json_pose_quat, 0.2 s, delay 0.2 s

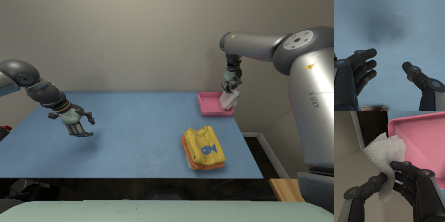R 701 -400 167, 4 -34 -94, 1 94 -34, 9, tips 0 -12 143, 23 10 144, 0 15 146, -23 9 145. L 437 393 125, 1 -14 -99, 100 0 1, 48, tips 0 34 145, 23 -32 147, 0 -32 147, -23 -32 147. Base. Head 0 49. Camera 133 1 602, 66 0 -75, 0 -100 0
{"right": {"position": [0.701, -0.400, 0.167], "rotation": [0.020, 0.000, 0.985, -0.173], "gripper": 0.009, "thumb": [0.000, -0.012, 0.143], "index": [0.023, 0.010, 0.144], "middle": [0.000, 0.015, 0.146], "ring": [-0.023, 0.009, 0.145]}, "left": {"position": [0.437, 0.393, 0.125], "rotation": [0.052, 0.705, 0.706, -0.046], "gripper": 0.048, "thumb": [0.000, 0.034, 0.145], "index": [0.023, -0.032, 0.147], "middle": [0.000, -0.032, 0.147], "ring": [-0.023, -0.032, 0.147]}, "base": [0.000, 0.000, 0.000], "head": [0.002, 0.849]}

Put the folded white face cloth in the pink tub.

{"right": {"position": [0.703, -0.401, 0.151], "rotation": [0.021, 0.000, 0.985, -0.173], "gripper": 0.000, "thumb": [0.000, -0.002, 0.138], "index": [0.023, 0.008, 0.144], "middle": [0.000, 0.007, 0.144], "ring": [-0.023, 0.006, 0.143]}, "left": {"position": [0.437, 0.393, 0.124], "rotation": [0.052, 0.705, 0.706, -0.047], "thumb": [0.000, 0.033, 0.145]}, "head": [0.005, 0.850]}
